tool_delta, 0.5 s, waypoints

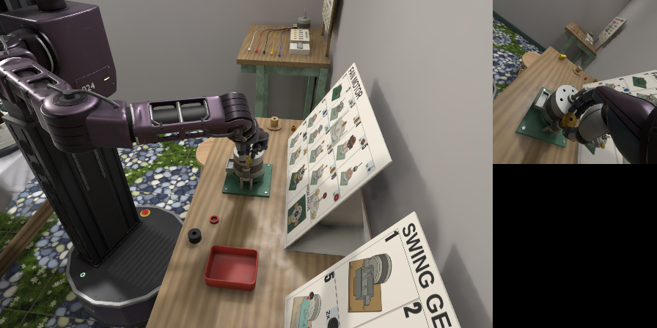R 4 467 596, 0 100 0, 38 0 92, 22, tips 12 23 105, 20 57 105, 5 57 105, -8 34 55, -18 33 50. Base. Camera 578, 0 63 78, 100 0 0

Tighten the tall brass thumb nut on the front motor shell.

R500499501501500566479t503524491i498488496m500489496r500500497l500500498 B500500500
